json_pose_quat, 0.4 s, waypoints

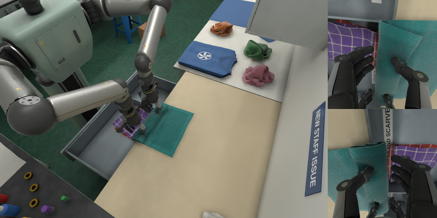R 465 -54 805, 8 3 -100, -100 0 -8, 36, tips 0 -27 145, 23 26 146, 0 26 146, -23 26 147. L 469 93 805, 7 -2 -100, 100 0 7, 36, tips 0 27 144, 23 -26 146, 0 -26 146, -23 -26 146. Base. Camera 833 -357 1592, -32 49 -81, 87 49 -4
{"right": {"position": [0.465, -0.054, 0.805], "rotation": [0.038, -0.706, 0.707, -0.019], "gripper": 0.036, "thumb": [0.000, -0.027, 0.145], "index": [0.023, 0.026, 0.146], "middle": [0.000, 0.026, 0.146], "ring": [-0.023, 0.026, 0.147]}, "left": {"position": [0.469, 0.093, 0.805], "rotation": [0.032, 0.706, 0.707, 0.020], "gripper": 0.036, "thumb": [0.000, 0.027, 0.144], "index": [0.023, -0.026, 0.146], "middle": [0.000, -0.026, 0.146], "ring": [-0.023, -0.026, 0.146]}, "base": [0.000, 0.000, 0.000]}

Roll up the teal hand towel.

{"right": {"position": [0.462, -0.054, 0.798], "rotation": [0.099, -0.699, 0.704, -0.076], "gripper": 0.039, "thumb": [0.000, -0.028, 0.145], "index": [0.023, 0.028, 0.146], "middle": [0.000, 0.028, 0.146], "ring": [-0.023, 0.028, 0.147]}, "left": {"position": [0.465, 0.093, 0.797], "rotation": [0.089, 0.699, 0.705, 0.076], "thumb": [0.000, 0.027, 0.146], "index": [0.023, -0.027, 0.146], "middle": [0.000, -0.027, 0.146], "ring": [-0.023, -0.027, 0.146]}}
